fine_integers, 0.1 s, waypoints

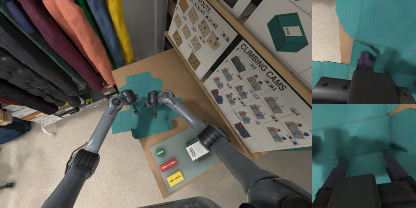R 533 -35 17, 20 2 -98, 12 -99 0, 89. L 571 102 43, 29 4 -96, 12 -99 0, 0. Base. Head -9 69. Camera 216 -8 855, 36 -5 -93, -15 -99 0
53325,-3494,1716,-31092,-1942,-3101,8923,57141,10171,4291,-30819,-1836,-4607,0,0,0,0,-1505,12012

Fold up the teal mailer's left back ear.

52690,-3791,525,-31212,-1951,-3174,8965,57013,9569,2996,-30921,-1840,-4565,46,-36,-21,1,-1502,11997
